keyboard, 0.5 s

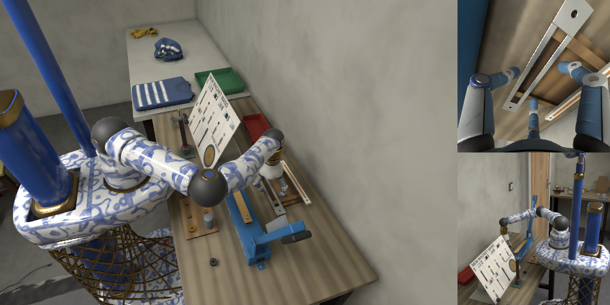R 144 838 677, 4 100 1, 95 -4 30, 76, tips 0 -34 147, 45 26 147, -45 26 146. Base. Camera 1642, -2 69 72, 100 2 0

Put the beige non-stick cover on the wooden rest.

> a10 r63 s43 k1 e1 j1 x1
